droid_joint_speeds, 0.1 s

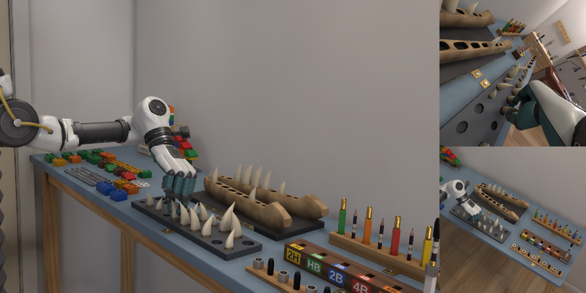R joints 12 10 76 -31 -93 77, 397 -422 843, -20 -7 -98, 11 -99 5, 0, tips 15 36 124, 16 59 125, 7 44 70, -10 40 62, -21 39 56. Torso joints 448. Base. Camera -250 -1221 1195, 68 70 -20, 72 -69 4

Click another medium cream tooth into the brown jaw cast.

[0.04, 0.12, 0.41, 0.09, -0.02, -0.66, 1.00, 0.000, 0.000, 0.000, 0.000, 0.000, 0.000, 0.000, 0.001, -0.016, 0.001, -0.001, -0.016, -0.006, 0.001, -0.016, 0.000, 0.000, 0.000, 0.00]
